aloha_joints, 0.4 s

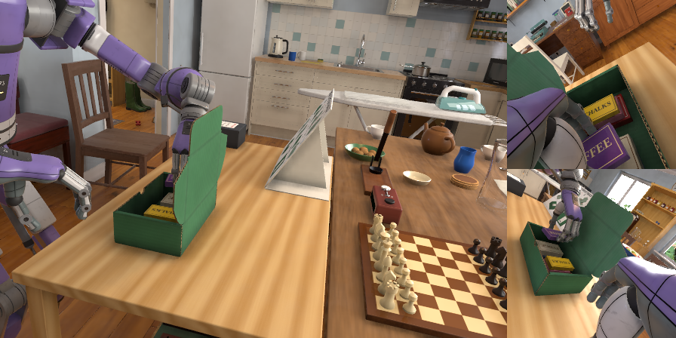R joints 139 82 -140 109 -42 21 115, 462 -284 913, 18 20 -96, 64 72 27, 52, tips 15 13 125, 21 80 125, 4 80 125, -13 81 122. L joints 76 29 -55 88 73 -67 -30, 528 31 873, 0 -1 -100, -29 96 -1, 45, tips 15 -15 124, 21 -75 125, 4 -75 126, -13 -75 122. Torso joints 437. Base. Camera 879 -705 1230, -22 91 -36, 96 27 11
[1.330, 0.511, -0.966, 1.541, 1.281, -1.166, -0.516, 0.47, 0.015, -0.015, 0.124, 0.021, -0.075, 0.125, 0.004, -0.075, 0.126, -0.013, -0.075, 0.122, 2.423, 1.423, -2.451, 1.897, -0.733, 0.369, 2.000, 0.54, 0.015, 0.013, 0.125, 0.021, 0.080, 0.125, 0.004, 0.080, 0.125, -0.013, 0.081, 0.122, 0.437, 0.000, 0.000, 0.000]

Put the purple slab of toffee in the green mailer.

[1.320, 0.433, -0.990, 1.363, 1.376, -1.171, -0.827, 0.31, 0.015, -0.025, 0.123, 0.021, -0.070, 0.125, 0.004, -0.073, 0.125, -0.013, -0.074, 0.122, 2.422, 1.424, -2.450, 1.897, -0.731, 0.369, 1.997, 0.54, 0.015, 0.013, 0.125, 0.021, 0.080, 0.125, 0.004, 0.079, 0.125, -0.013, 0.080, 0.122, 0.437, 0.000, 0.000, 0.000]
